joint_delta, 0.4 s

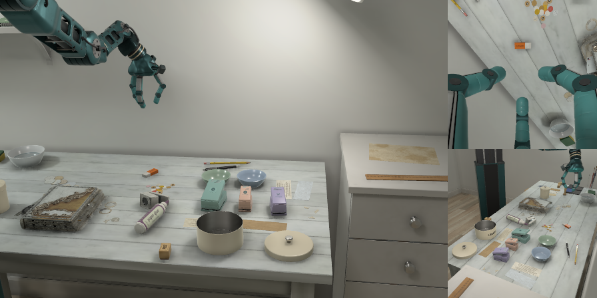R joints -44 52 45 -35 -77 -118, 548 365 277, 0 0 -100, -96 27 0, 49, tips 0 -34 152, 28 16 152, -28 16 152. Torso joints 809. Camera -191 -1122 749, 54 76 -37, 81 -59 -3

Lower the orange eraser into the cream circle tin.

R500499499500501501501t500501500i500500500m500500500 T465
